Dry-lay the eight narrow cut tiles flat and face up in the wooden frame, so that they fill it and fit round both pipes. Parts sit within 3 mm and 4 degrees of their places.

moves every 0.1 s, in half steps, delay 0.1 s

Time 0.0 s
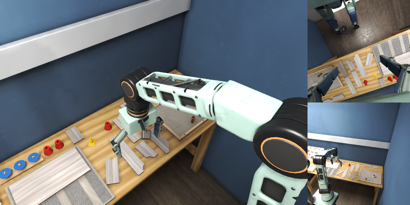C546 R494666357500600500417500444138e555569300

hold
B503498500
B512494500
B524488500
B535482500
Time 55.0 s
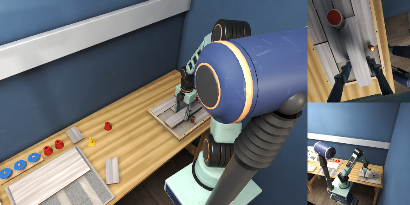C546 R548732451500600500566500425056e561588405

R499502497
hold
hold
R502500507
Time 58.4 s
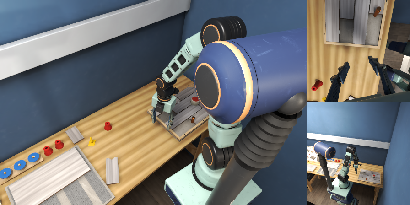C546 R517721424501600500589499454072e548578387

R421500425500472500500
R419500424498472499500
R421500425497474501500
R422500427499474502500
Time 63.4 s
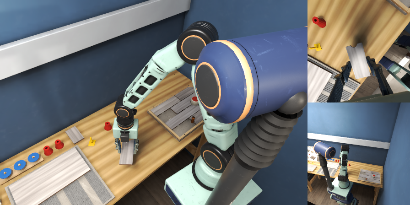C546 R482719387499600499600501494056e531578377

R588500564501530498500
R589498564501530498500
R589498564501530498500
R590500562501530498500
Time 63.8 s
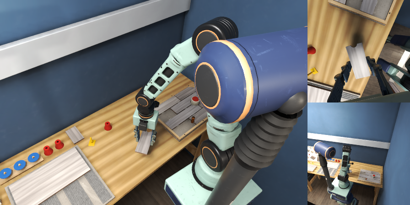C546 R502719401499600500596500472056e542575378

R588500562501530498500
R589498564501530498500
R589498564501530498500
R589500564501532498500
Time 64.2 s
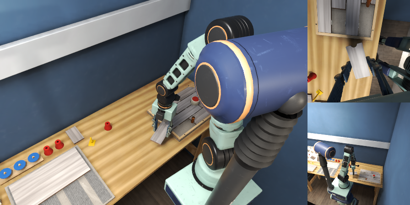C546 R521719414500600499587500451056e550574380

R588502562501530498500
R588504564501530498500
R586514561501530498500e518514532
R580528556501526498500
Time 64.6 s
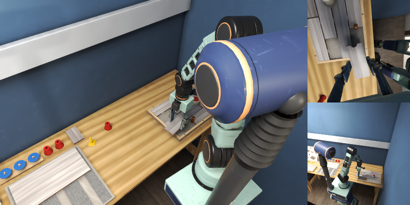C546 R541720428500600499573500432056e558575385

R547548534503516499500
R517560512
R500550500
R496534499
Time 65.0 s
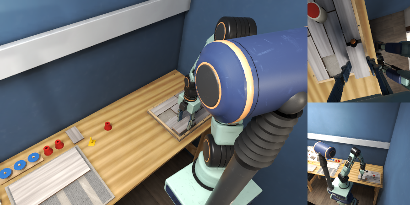C546 R550731434500600499565499424056e560581396

R498516499
hold
hold
R505500504
R510502508
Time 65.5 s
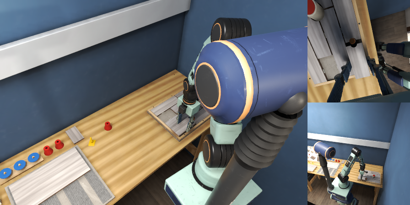C546 R550734434500600500566500425056e559584400

R510504508
R507506505
R504506501
R502506501
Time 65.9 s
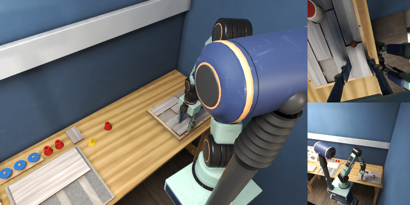C546 R551735435500600499566500425056e560585401

R500506500
R498506499
hold
R500500500
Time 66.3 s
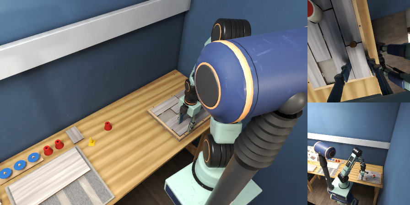C546 R552736436500600500566500425056e560586402

hold
hold
R500500500500500500516
hold
hold
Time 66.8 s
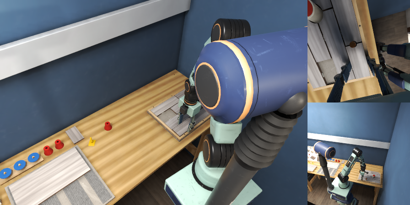C546 R552737436500600500566500425060e560586403

hold
hold
hold
R500478500
R496456499
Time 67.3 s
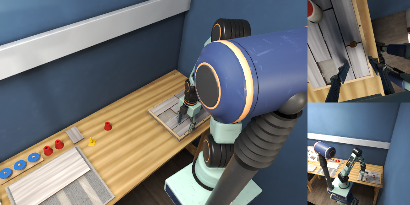C546 R552737436500600500566500425072e560586403

R484438496500506500500
R463434495500512500500
R430450494500522500500
R403476491498530499500
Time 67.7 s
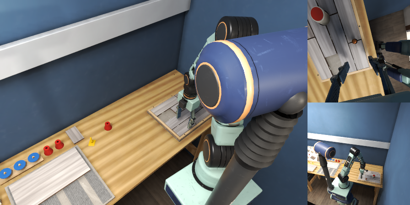C546 R548724435500600500562500422072e559579392

R389492490498534499500
R390500488500534500500
R388500487499534502500
R390500488499534502500
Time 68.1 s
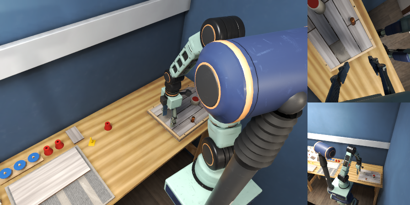C546 R525721433501600500541500409072e547579389

R390500488499534502500
R390500488500534500500
R390500488500534500500
R391502490501534503500
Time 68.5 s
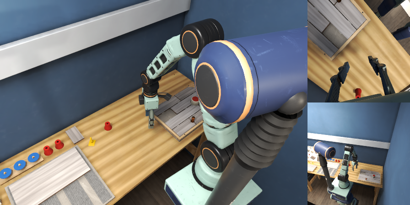C546 R501721430501600499517499401072e534582388

R391500488501534503500
R391500488499534502500
R389500489499534502500
R389502490501534503500
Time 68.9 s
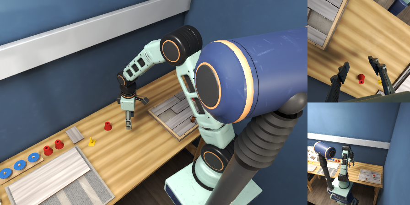C546 R477721428501600499490500400072e521588387

R390500488502534501500
R392500486500534500500
R390500488499534502500
R389502490501534503500
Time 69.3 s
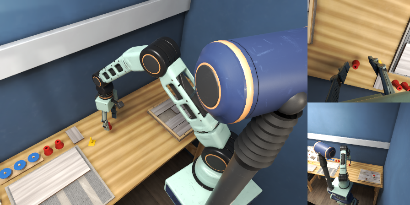C546 R452721426501600499465500406072e507597385

R390502488501534503500
R390502488502534501500
R391506490502534501500
R395514492501532503500
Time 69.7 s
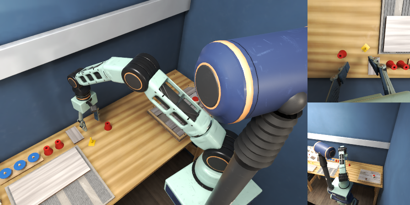C546 R428721423501600500442500419072e493611382

R412526491501526503500
R434534493501518503500
R463532497501512504500
R483526500
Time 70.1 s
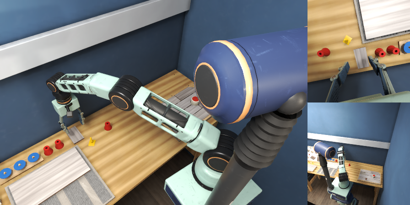C546 R408727421501600500426501433072e482634382

R495514502
hold
R500498500500500500500
hold
